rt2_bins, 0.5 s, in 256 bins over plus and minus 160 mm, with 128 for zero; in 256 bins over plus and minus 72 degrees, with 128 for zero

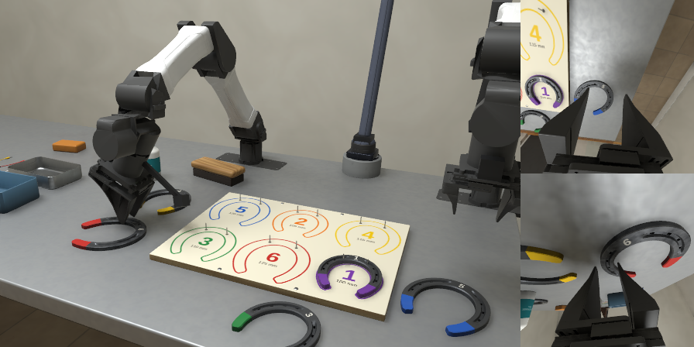R 513 -336 5, 8 -49 -87, 99 16 1, 34. L 407 282 108, -1 -1 -100, -5 100 -1, 58. Camera 1122 270 404, -83 -42 -35, -46 89 1

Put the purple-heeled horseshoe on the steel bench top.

0 106 119 193 134 126 160 4 176 62 107 129 118 148 119
